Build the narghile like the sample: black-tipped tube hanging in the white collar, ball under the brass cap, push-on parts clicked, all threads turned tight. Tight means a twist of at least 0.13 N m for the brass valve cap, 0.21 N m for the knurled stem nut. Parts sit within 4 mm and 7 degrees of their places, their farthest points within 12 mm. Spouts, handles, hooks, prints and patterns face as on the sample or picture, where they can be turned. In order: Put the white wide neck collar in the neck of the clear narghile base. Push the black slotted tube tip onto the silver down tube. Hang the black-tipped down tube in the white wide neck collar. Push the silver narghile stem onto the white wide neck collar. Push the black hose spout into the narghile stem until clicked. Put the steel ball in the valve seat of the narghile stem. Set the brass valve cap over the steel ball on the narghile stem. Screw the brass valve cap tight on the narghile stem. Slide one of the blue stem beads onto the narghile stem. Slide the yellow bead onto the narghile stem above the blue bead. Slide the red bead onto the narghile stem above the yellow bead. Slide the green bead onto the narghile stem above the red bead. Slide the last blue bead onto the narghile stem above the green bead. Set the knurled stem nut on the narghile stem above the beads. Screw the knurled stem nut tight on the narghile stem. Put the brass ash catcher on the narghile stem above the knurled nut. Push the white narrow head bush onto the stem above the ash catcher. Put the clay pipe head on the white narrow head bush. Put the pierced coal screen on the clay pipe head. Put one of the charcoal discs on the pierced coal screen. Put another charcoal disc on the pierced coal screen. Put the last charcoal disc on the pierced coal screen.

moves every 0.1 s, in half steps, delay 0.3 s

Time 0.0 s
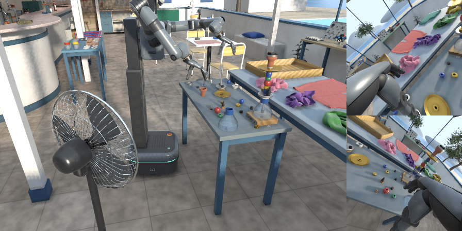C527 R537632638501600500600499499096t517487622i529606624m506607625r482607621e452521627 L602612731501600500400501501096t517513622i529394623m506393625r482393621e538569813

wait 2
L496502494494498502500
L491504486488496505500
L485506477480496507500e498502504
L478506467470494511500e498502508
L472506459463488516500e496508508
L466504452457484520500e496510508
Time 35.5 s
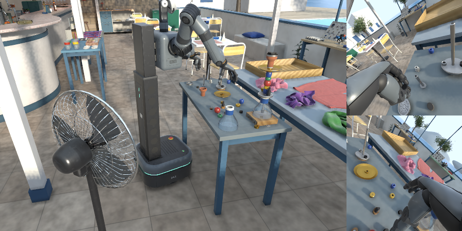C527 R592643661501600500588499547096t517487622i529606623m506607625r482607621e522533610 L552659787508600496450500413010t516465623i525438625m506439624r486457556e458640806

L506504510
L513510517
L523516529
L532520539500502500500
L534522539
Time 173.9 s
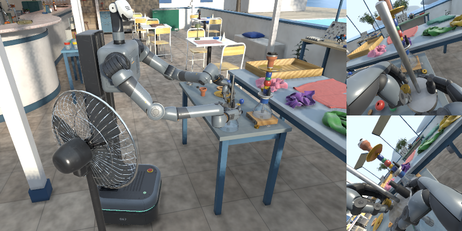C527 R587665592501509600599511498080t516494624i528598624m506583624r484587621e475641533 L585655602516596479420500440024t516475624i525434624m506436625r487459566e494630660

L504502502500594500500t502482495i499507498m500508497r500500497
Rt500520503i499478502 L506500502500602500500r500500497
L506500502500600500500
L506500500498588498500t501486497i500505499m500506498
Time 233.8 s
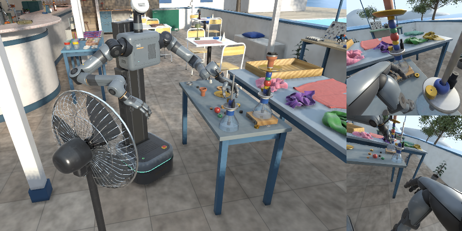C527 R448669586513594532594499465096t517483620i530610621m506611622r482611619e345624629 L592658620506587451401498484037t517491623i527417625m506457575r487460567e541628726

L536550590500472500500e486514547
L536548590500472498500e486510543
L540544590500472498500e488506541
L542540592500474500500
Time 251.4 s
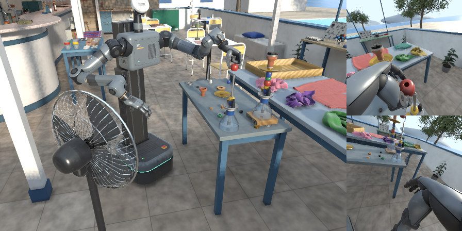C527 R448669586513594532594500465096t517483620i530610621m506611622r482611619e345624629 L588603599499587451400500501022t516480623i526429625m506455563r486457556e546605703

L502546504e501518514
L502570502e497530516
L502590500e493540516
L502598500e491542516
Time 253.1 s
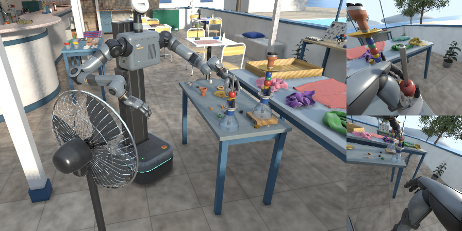C527 R448669586513594532594500465096t517483620i530610621m506611622r482611619e345623629 L587643595499587451400500501025t516483623i526427625m506455563r486457556e540620707

Lm500500506r500501505
L500498502m500500506r500501505
L501490514m500501505r500501505
L499480530500498500500t500502500i500498500r500501504
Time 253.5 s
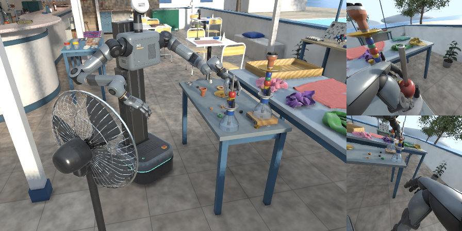C527 R448669586513594532594500465096t517483620i530610621m506611622r482611619e345623629 L587643595499587451400500501034t516488623i527420625m506456567r487458560e540620706

L496480552500494500500m500500502
L493490570500490502500i500498500
L485528571500486502500
L481566565500480502500e488538555
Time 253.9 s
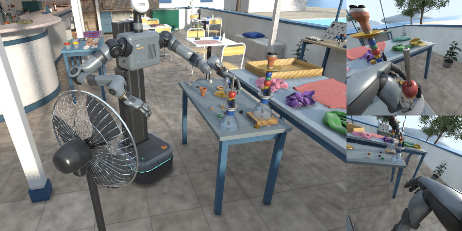C527 R448669586513594532594500465096t517483620i530610621m506611622r482611619e345623629 L587641598500587451400500500034t516489623i527419625m506456574r487459566e541620709

L479586559500478502500e482540549
L479588557500476502500e476540543
L477588557500476502500e472540537
L477588557500474500500e470538535
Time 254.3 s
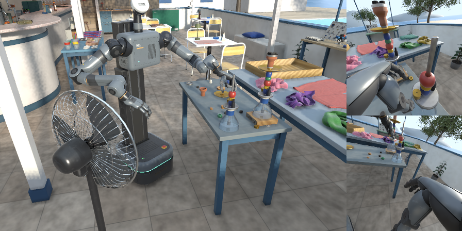C527 R448669586513594532594499465096t517483620i530610621m506611622r482611619e345624629 L585646613504587450401499489037t516490623i527418625m506456575r487460567e541627722

L481588557500474498500e469536531
L482588553502474498500e469534525
L486580543502476500500e471528513
L487568529502480498500e474522503
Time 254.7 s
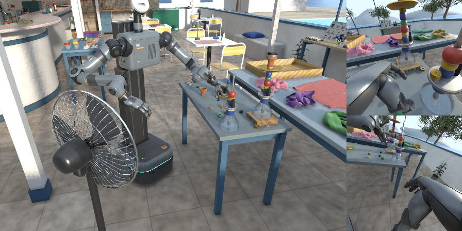C527 R448669586513594532594500465096t517483620i530610621m506611622r482611619e345623629 L580666626513587452404498471037t516490623i527417625m506456575r487460567e535635731

L495550514500486498500
L498534504500492500500
L500516502502496500500
L500504500
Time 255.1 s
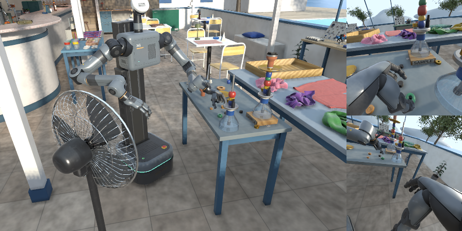C527 R448669586513594532594500465096t517483620i530610621m506611622r482611619e345623629 L578683635522587455411500455037t516490623i527417625m506456575r487460567e529642734

hold
L500500500
hold
hold
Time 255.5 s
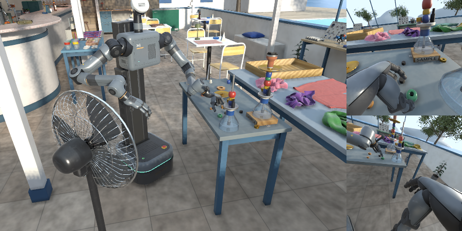C527 R448669586513594532594500465096t517483620i530610621m506611622r482611619e345623629 L578687636525587457413500451037t516490623i527417625m506456575r487460567e527643733

L504516494t501499500i500501500
L507530488t501495500i500505500r500500499
L505534486t501497500i500503500r500500501
L504532490t500498500r500499500
L502528496t500494500i500505500m500500499r500500499
L500524500t500497500i500504500m500500501r500500499
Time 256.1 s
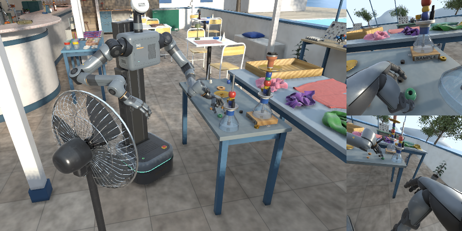C527 R448669586513594532594499465096t517483620i530610621m506611622r482611619e345624629 L578690635524587457413500451036t517490623i527418625m506456575r487460567e527643731

Lt500501500i500501500r500501500
L500504502t500496500i500505500m500501500
Lt500499500i500501500m500500499r500500501
Lt500496500i500503500m500500499
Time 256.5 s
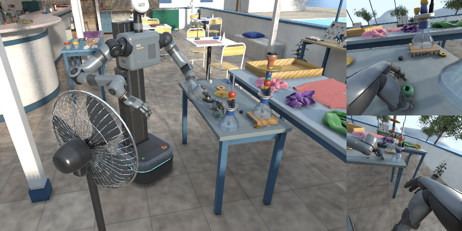C527 R448669586513594532594499465096t517483620i530610621m506611622r482611619e345623629 L579697633525587457413500451027t517484623i526424625m506456574r487460566e525644729

L500500500t500499500i500502500
Lt500496500i500504500m500500501
L500500500500498500500i500504500
Lt500496500i500504500
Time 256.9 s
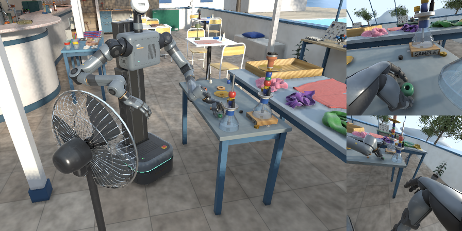C527 R448669586513594532594500465096t517483620i530610621m506611622r482611619e345623629 L579698633524587457413500451025t517483623i526426625m506456574r487460567e525644729

Lt500496500i500504500
Lt500501500i500500501
Lt500497499i500504499m500500499r500500499
Lt500492499i499508498m500500497r500500497
L500498500t500488498i499511497
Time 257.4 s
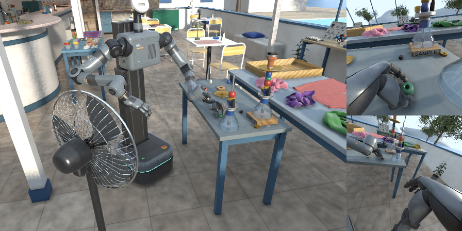C527 R448669586513594532594500465096t517483620i530610621m506611622r482611619e345623629 L579698633525587457413500450019t517479624i526431625m506456575r487460567e525644729

L500482500m500500497r500500497e510494506
L500460498500502500500t501488498i499511497m500500497r500500497e514490507
L499434488500504500500t502488498m500500497r500500497e514488503
L499414478500506500500t502490499i499509498m500500497r500500497e518484495
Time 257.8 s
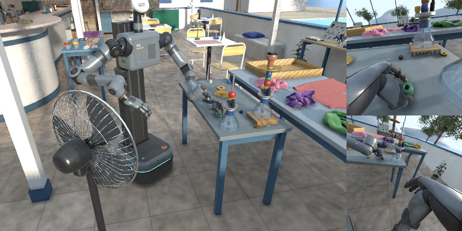C527 R448669586513594532594500465096t517483620i530610621m506611622r482611619e345623629 L579698633525587457413500450018t517478623i525432625m506456573r487460565e525644729

L499402468500508500500t502494499i499505499m500500497r500500497e521480485
L502396462500510500500m500500497e523476477
L504396460500510500500m500500497r500499498e525472471
L506396462500508500500t502494499m500499498e525470467
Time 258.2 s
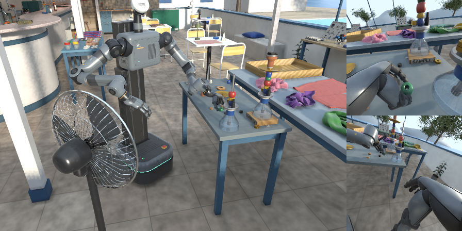C527 R448669586513594532594500465096t517483620i530610621m506611622r482611619e345624629 L579682630523587456411500453017t516478624i525432625m506456569r487460561e528642729

L510396465500508500500e524468465
L513394467500508500500e524464465
L515394469500508500500e522460463
L515394469500510500500e520458463
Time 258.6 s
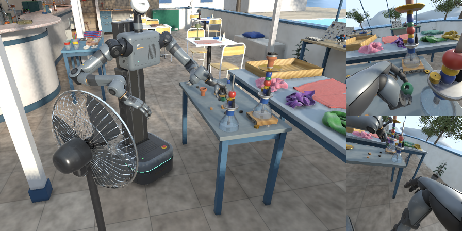C527 R448669586513594532594500465096t517483620i530610621m506611622r482611619e345624629 L579659621520587454408500460018t517478623i525432625m506456566r487459558e534636723

L515394471500510500500e520454461
L515394473500508500500e520450461
L513394473498508500500e518446461
L511394475498508500500
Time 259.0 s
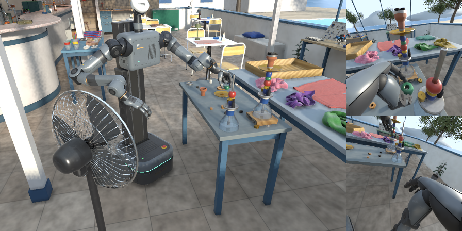C527 R448669586513594532594500465096t517483620i530610621m506611622r482611619e345623629 L582635614517587453406500466018t517478624i525432625m506455566r487459558e539627715

L507406476500508500500
L505422476500506498500
L503450476500504498500
L503476478
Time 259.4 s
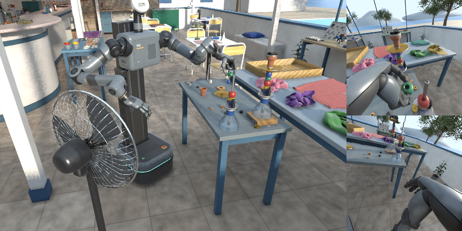C527 R448669586513594532594500465096t517483620i530610621m506611622r482611619e345623629 L585612609514586452404500472018t517478624i525432625m506455566r487459558e542616706

L503492486
L502498496
hold
hold
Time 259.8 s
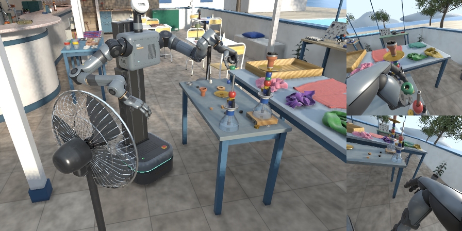C527 R448669586513594532594500465096t517483620i530610621m506611622r482611619e345623629 L585603604513587452403500475018t517478624i525432625m506455566r487459558e543608699

hold
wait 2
L503504484500502504500
L509508470502502508500
L508514462502500506500
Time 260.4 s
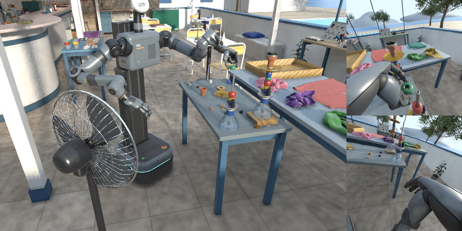C527 R448669586513594532594500465096t517483620i530610621m506611622r482611619e345623629 L585603604513587452403500475018t517478624i525432625m506455566r487459558e542608699

L506520464502500504500r500499500
L503524480500500502500
L502528496t501493499i500507499
L502540502t501494499i500506499e503518512
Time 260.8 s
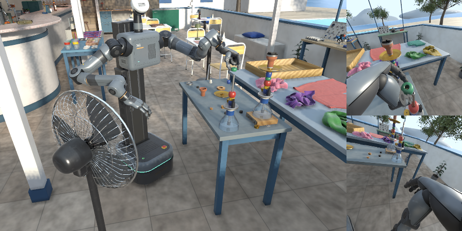C527 R448669586513594532594500465096t517483620i530610621m506611622r482611619e345623629 L587605598509588453403497475018t517478624i525432625m506455566r487459558e541605694

L502554502e501524514
L502574502t501493499e497534516
L502586500t501491499i500506499e493538516
L500580502t501492499i500504499e493534514
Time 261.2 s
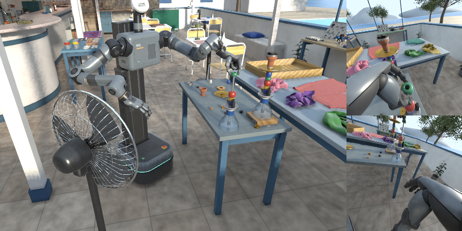C527 R448669586513594532594499465096t517483620i530610621m506611622r482611619e345624629 L587612595508588453403496475018t517479624i525433625m506455566r487458558e540607693

L500562502
L500542502
L500526502t501495499i500503499
L502512500t500498500i500501500
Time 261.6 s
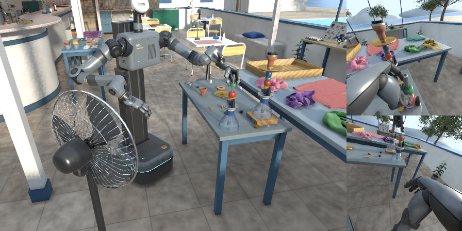C527 R448669586513594532594500465096t517483620i530610621m506611622r482611619e345623629 L587628595508588453403496475018t517479624i525433625m506455566r487458558e538614697

L502504500500498502500t500501500i500499500
Lt500502500
L502502500500500500500t500502500i500498500
L500500500t500503500i500497500
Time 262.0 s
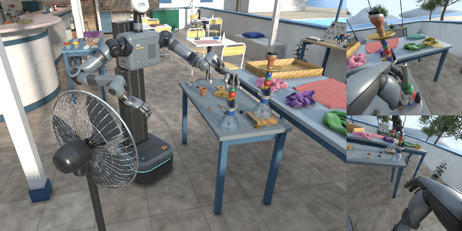C527 R448669586513594532594499465096t517483620i530610621m506611622r482611619e345623629 L587635595509588453403496475018t517479624i525433625m506455566r487458558e537617698

Lt500505500i501493500m500500501r500500501
Li501493500m500501505r500501504
Lt500502500m500500506r500501505
Lm500500506r500501505
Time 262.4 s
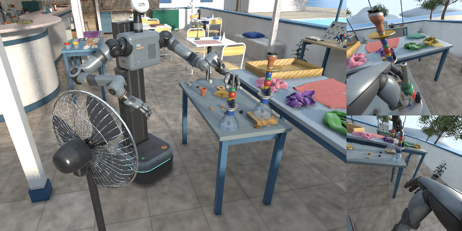C527 R448669586513594532594500465096t517483620i530610621m506611622r482611619e345623629 L587635595508588453403496475022t517481624i526431625m506455566r487458558e537617698

L498498502t500499500m500500505r500501505
L497488512
L493480528t500502500i500498500
L494476554500496500500t500506500i501493500m500500501
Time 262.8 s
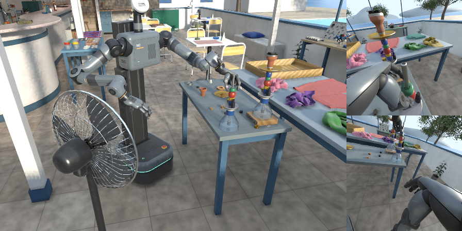C527 R448669586513594532594500465096t517483620i530610621m506611622r482611619e345623629 L587635595508588453403496475029t517485624i526424625m506456571r487459563e537617698

L497480574500492500500
L508504590502486500500
L516528595502482500500i500499500e509530572
L520540595502482500500e505530576
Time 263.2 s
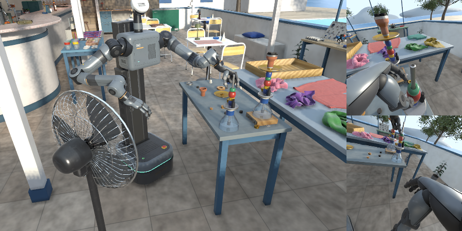C527 R448669586513594532594500465096t517483620i530610621m506611622r482611619e345623629 L586632602509588453404496474031t517486624i526422625m506456574r487460566e539619703

L522542595500482500500e499530574
L522542597500480500500e493528574
L520538597502480500500
L518536597502482500500
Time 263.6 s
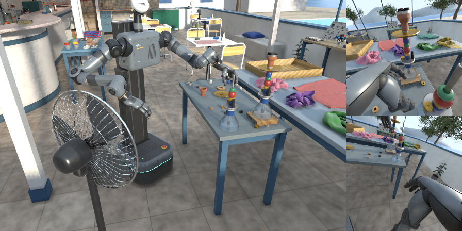C527 R448669586513594532594499465096t517483620i530610621m506611622r482611619e345624629 L589636622515588454407496462037t517490624i527417625m506456575r487460566e541626718

L518536595502482500500
L518534595502480498500
L518532597502480498500e483508571
L519532599500482500500e481502573
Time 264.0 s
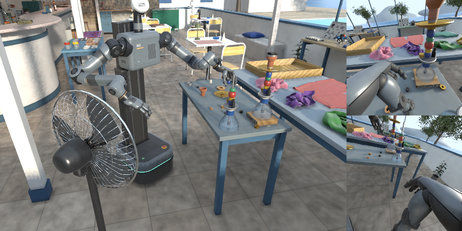C527 R448669586513594532594500465096t517483620i530610621m506611622r482611619e345623629 L594644643521588457414496450037t517490624i527417625m506456575r487460566e539631734

L519530599500482500500e477502569
L519528601502480500500e475502565
L517528599502480500500e473500561
L517526599500482498500e471498561
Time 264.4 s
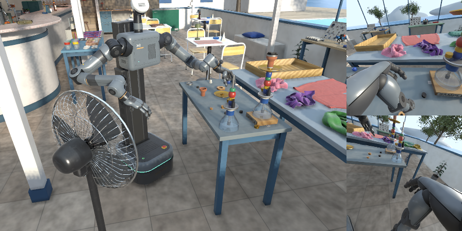C527 R448669586513594532594500465096t517483620i530610621m506611622r482611619e345623629 L599652665528588461422497438037t517490624i527417625m506456575r487460566e534634750

L517526599500482498500e469496557
L517524599502480500500e468494553
L517524599502480500500e468492549
L517524601502482500500e466492548
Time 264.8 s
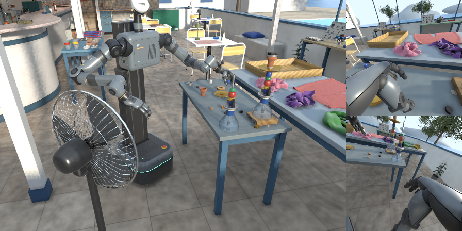C527 R448669586513594532594499465096t517483620i530610621m506611622r482611619e345624629 L603658687534587465432498427037t517490624i527417625m506456575r487460566e528634765

L517522601502482500500e466492544
L515522601500480498500e468490540
L515522599500480498500e468490538
L515520599502482498500e469492533
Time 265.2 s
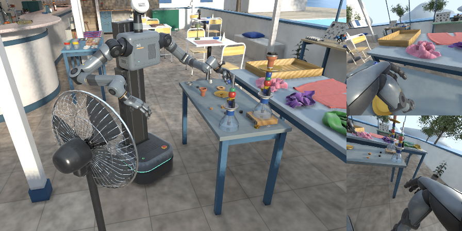C527 R448669586513594532594500465096t517483620i530610621m506611622r482611619e345624629 L607663710538588471443498418037t517490624i527417625m506456575r487460566e521632776

L517520601502482500500e471492529
L517520601500482500500e473492525
L515520601500482498500e475492521
L515520601502480498500e479492519
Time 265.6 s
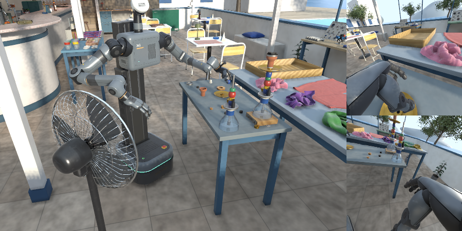C527 R448669586513594532594499465096t517483620i530610621m506611622r482611619e345624629 L611668732543587477455499411037t517490624i527417625m506456575r487460567e514630784

L515518601502480500500
L515518601502482500500
L515518601500482498500
L515518601500482498500e494492508
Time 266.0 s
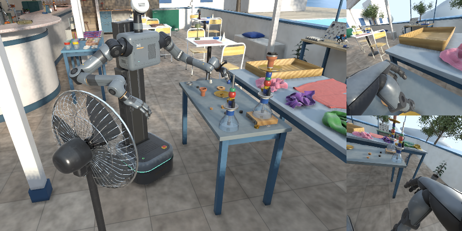C527 R448669586513594532594499465096t517483620i530610621m506611622r482611619e345624629 L614673755546587483468499405037t517490624i527417625m506456575r487460567e509628790

L517518601502482500500e502490506
L517518601502482498500e506494502
L516520597500482498500e508498498
L516518585500484500500e514498495
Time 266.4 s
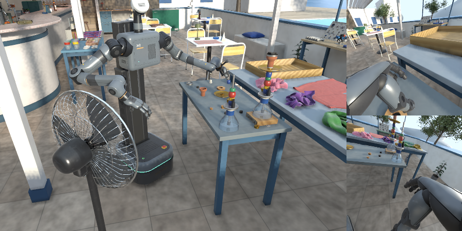C527 R448669586513594532594499465096t517483620i530610621m506611622r482611619e345623629 L618677778548587490481499402037t517490624i527417625m506456575r487460567e506627792

L513516571502486500500e516500491
L510514550502490498500e514500491
L507512530500494498500
L505506512
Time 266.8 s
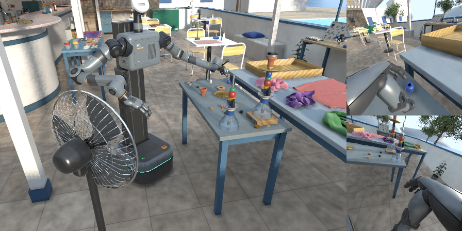C527 R448669586513594532594499465096t517483620i530610621m506611622r482611619e345624629 L622681799549587496494499400037t517490624i527417625m506456575r487460567e508626791

hold
L500500498502500500500
L500500500
hold
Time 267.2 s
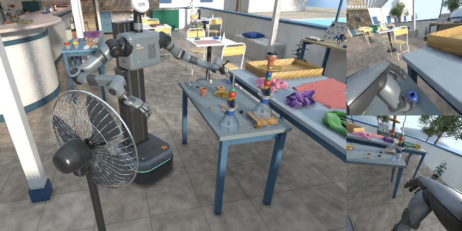C527 R448669586513594532594500465096t517483620i530610621m506611622r482611619e345623629 L623684807550587499499499400037t517490624i527417625m506456575r487460567e510626790

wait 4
L500500498
hold
hold
hold
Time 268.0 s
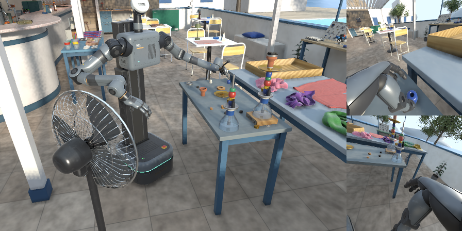C527 R448669586513594532594500465096t517483620i530610621m506611622r482611619e345623629 L624684807550587500499500400037t517490624i527417625m506456575r487460567e510626790

L508514500t500495500i500505500
L514530499
L514536497
L512536497t500497500i500503500
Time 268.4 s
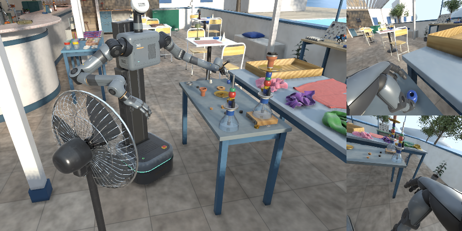C527 R448669586513594532594499465096t517483620i530610621m506611622r482611619e345623629 L624684806550587500499500400037t517490624i527417625m506456575r487460567e510626790

L506532500t500501500i500501500
L502530500t500499500i500503500
L500526500t500494499i499508499m500500498r500500498
L500522500t500500499i500501500m500501500r500500501
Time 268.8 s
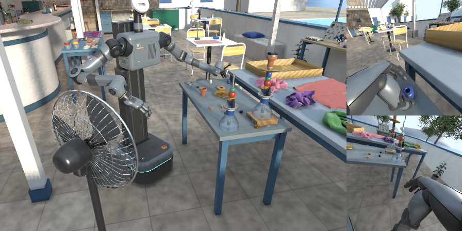C527 R448669586513594532594500465096t517483620i530610621m506611622r482611619e345623629 L627692806550587500499500400029t517485624i526423625m506456575r487460567e514629785

Lt500495499i500505499m500500499r500500499
L500504500t499501500i500497500m500500501r500500501
L500500500
Lt500501501
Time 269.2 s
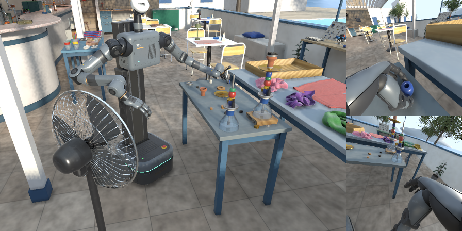C527 R448669586513594532594500465096t517483620i530610621m506611622r482611619e345623629 L627698806550587499499500400025t517483623i526427625m506456574r487460566e515631782

Lt500498500i500502500
Lt500495500i499504500
L500500500500498500500t500494500
Li500503500
Lt500496500i499504500
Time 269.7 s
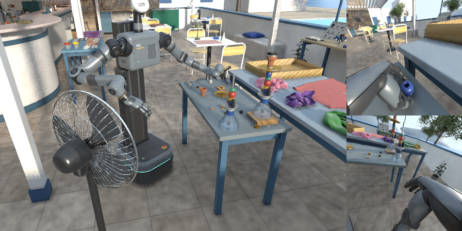C527 R448669586513594532594500465096t517483620i530610621m506611622r482611619e345623629 L627698806550587500499500400025t517483624i526426625m506456575r487460567e515631782

Lt500499500i500501500
Lt501494499i500506499m500500499r500500499
Lt501489498i499510498m500500497r500500497
L500496500t501488497i499512497
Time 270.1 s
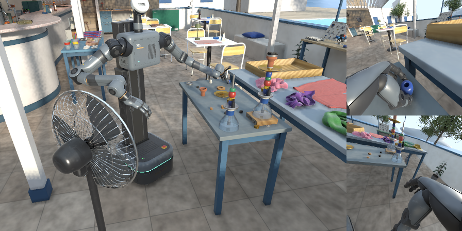C527 R448669586513594532594500465096t517483620i530610621m506611622r482611619e345623629 L627698806550587500500500400019t517478624i526429625m506456575r487460567e516632781

L500482500t501487497i499513497m500500497r500500497
L500464494500502500500m500500497r500500497
L495454468500510500500t503488498m500500497r500500497e483482531
L491452438500516500500m500500497r500500497
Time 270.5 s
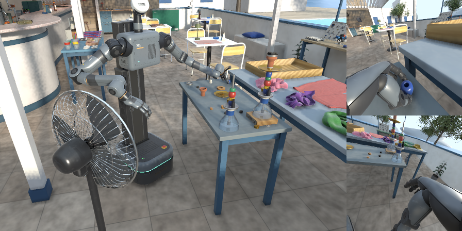C527 R448669586513594532594500465096t517483620i530610621m506611622r482611619e345623629 L627697806550587500500500400016t516476623i526431625m506456572r487460564e516632782

L488454414500520500500t504488498m500500497r500500497
L488458402500522500500
L487462398500522502500m500500497r500499498e488494511
L487464398498522502500e494492508
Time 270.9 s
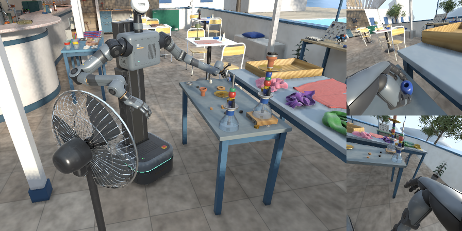C527 R448669586513594532594500465096t517483620i530610621m506611622r482611619e345624629 L626688799550587497493500400016t515476623i526431625m506456569r487460561e512629787

L485464401498522500500e498494506
L486464403500522500500m500499498r500499498
L485462401500522500500
L485460401500522500500
